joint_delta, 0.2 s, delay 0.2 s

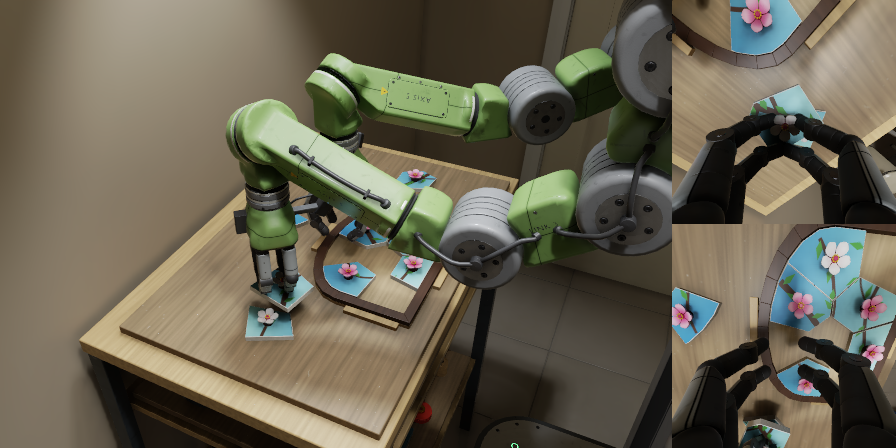R joints -32 9 46 51 129 136 -25, 492 63 919, -1 -1 -100, -99 -10 1, 32, tips 18 -24 147, 18 24 146, -18 24 147, -18 -24 147. L joints 4 1 42 71 120 148 67, 522 233 921, 1 1 -100, -66 75 0, 14, tips 18 16 145, 18 -14 145, -18 -5 142, -18 6 141. Torso joints 767. Base. Camera 112 830 1566, 36 -71 -60, -90 -44 -2

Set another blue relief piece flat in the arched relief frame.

R553665410358580372206501i500501501m500500500r500499500 L418302582646414606566486t500485494i500522490m500513493r500487494 B500500500
